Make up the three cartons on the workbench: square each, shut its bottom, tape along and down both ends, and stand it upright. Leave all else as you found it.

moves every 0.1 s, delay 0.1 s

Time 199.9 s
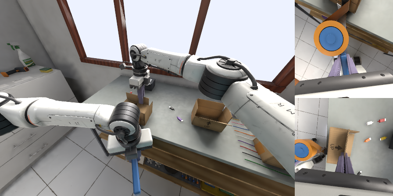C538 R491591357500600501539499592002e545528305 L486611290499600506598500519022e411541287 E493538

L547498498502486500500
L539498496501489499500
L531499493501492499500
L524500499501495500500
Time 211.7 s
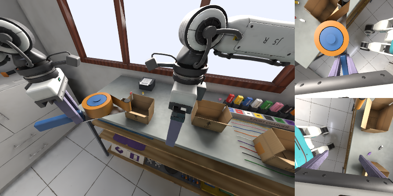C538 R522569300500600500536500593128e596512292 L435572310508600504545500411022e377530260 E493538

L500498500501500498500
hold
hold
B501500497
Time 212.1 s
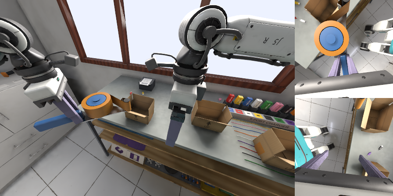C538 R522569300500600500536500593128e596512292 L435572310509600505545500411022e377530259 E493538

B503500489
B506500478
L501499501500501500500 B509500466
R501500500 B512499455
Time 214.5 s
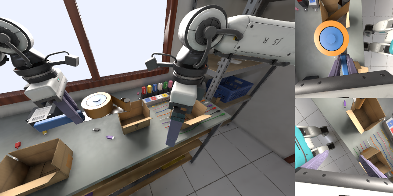C538 R522569300500600500536500593128e596512293 L435572310509600504545500411022e377530260 E493538

hold
hold
hold
L500499500
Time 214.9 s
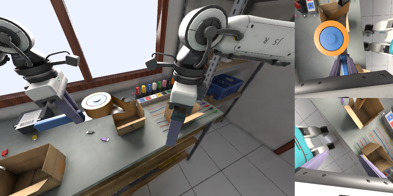C538 R522569300500600500536500593128e596512293 L435572310508600504545500411022e377530260 E493538

hold
hold
hold
hold
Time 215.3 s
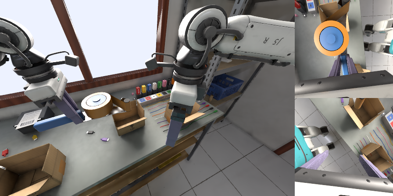C538 R522569300500600500536500593128e596512292 L435572309508600504545500411022e377530259 E493538

E510499
E535496
E566491
E587488
E588488
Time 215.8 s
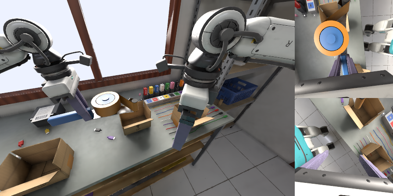C537 R530570297500600500547500588128e603513280 L445572316509600503534500406022e382530274 E500537

E566492
hold
hold
hold
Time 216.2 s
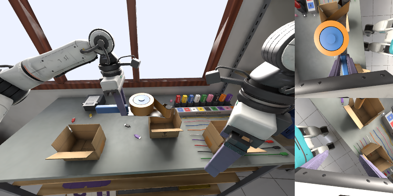C534 R550571284500600500571500570128e614514247 L474573328509600500505500400022e401531306 E517535

hold
hold
hold
L499499503
L496500523
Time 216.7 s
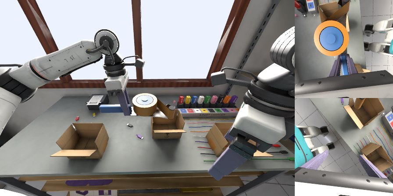C534 R551571283500600500573500568128e615514243 L478573329509600500502500400022e403531309 E519534

L493501544
L492503554
L492503555
L491502554
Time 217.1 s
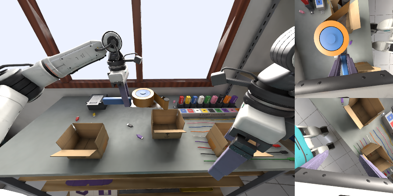C534 R551571283500600500573500568128e615514243 L475574347510600499502499400022e406532310 E519535

L491503553
L493509547
L495516538
L497528524
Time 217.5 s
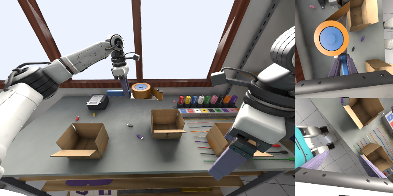C534 R551571283500600500573500568128e615514243 L471577366510600499502499400022e416532314 E519534

L498539511
L499546504
L500548501
L501549500
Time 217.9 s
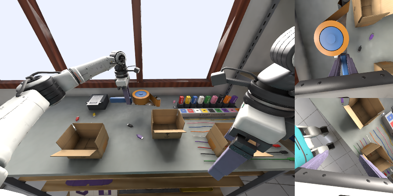C534 R551571283500600500573500568128e615514243 L470596373509600500502500400022e417539315 E519534

L501547499
L501535499
L500523500
L501514500
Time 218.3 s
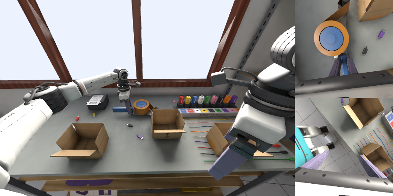C534 R551571283500600500573500568128e615514243 L470614373509600500502500400022e416547314 E519535

L500511500
L500505500
hold
hold
L500500500500500500528
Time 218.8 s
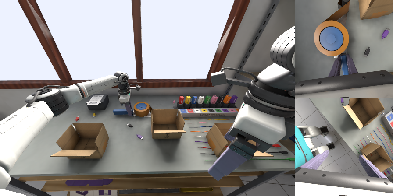C534 R551571283500600500573500568128e615514243 L470618373510600500502500400022e416550314 E519534

hold
hold
L500498500
L500483500500500500500
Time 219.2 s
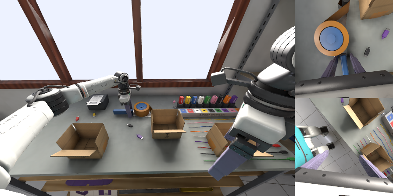C534 R551571283500600500573500568128e615514243 L470618373509600500502500400050e417549314 E519534

L500466500
L500459498
L501459496500500500540
L502461489500500500540e494481499
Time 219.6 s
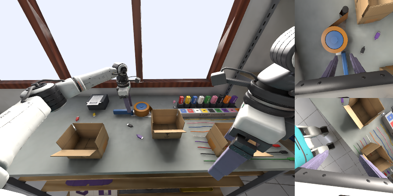C534 R551571283500600500573500568128e615514243 L470604372509600501502500400050e416545315 E519534

L503463480499500500540
L504465472499500500540
L504466469500500500540
L505466467500500500540
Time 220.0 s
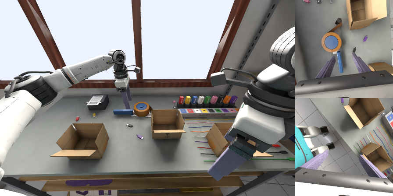C534 R551571283500600500573500568128e615514243 L472589363509600501502501400081e412538313 E519534

L506466467499500500538
L505466467
L505466467e496481496
L505466467e495475494
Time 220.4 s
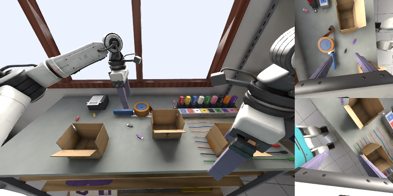C534 R551571283500600500573500568128e615514243 L474573349509600501502501400104e408533311 E519534

L505468469e497471493
L503481480e498481495
L501494493
hold
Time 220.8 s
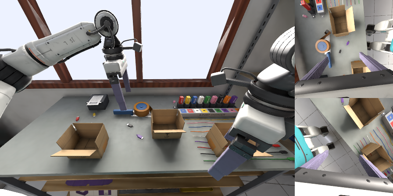C534 R551571283500600500573500568128e615514243 L475563338509600501502501400128e406523309 E519534

hold
hold
hold
hold
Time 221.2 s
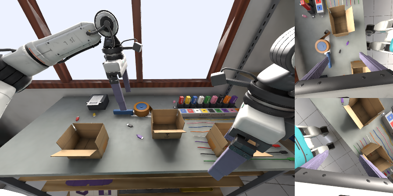C534 R551571283500600500573500568128e615514243 L476563338509600500502500400128e406523309 E519534

hold
hold
hold
hold
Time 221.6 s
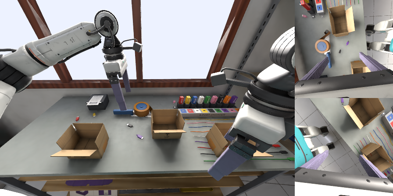C534 R551571283500600500573500568128e615514243 L476563338509600500502500400128e406523309 E519534

hold
hold
hold
hold
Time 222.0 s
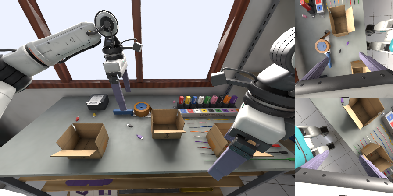C534 R551571283500600500573500568128e615514243 L476563338509600500502500400128e406523309 E519534

done
